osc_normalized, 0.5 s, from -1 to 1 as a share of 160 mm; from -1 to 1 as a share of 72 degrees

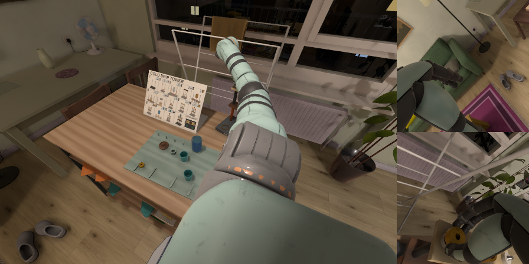R 193 -839 284, 0 0 -100, -63 -77 0, 21, tips 12 22 104, 20 55 105, 6 56 105. L 462 318 527, 0 0 -100, -100 0 0, 81, tips 13 10 103, 18 -89 104, 3 -90 105. Base. Head -63 46. Camera 31 -73 698, 31 -62 -72, -89 -46 0

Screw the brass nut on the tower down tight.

[-0.004, 0.002, 0.001, 0.003, 0.001, -0.080, 0.32, -0.009, -0.084, 0.020, 0.008, 0.057, 0.012, 0.002, 0.051, 0.013, -0.003, -0.003, 0.003, 0.000, 0.000, 0.000, -1.00, 0.000, 0.000, 0.000, 0.000, 0.000, 0.000, 0.000, 0.000, 0.000, 0.000, 0.000, 0.000, 0.000, 0.000]
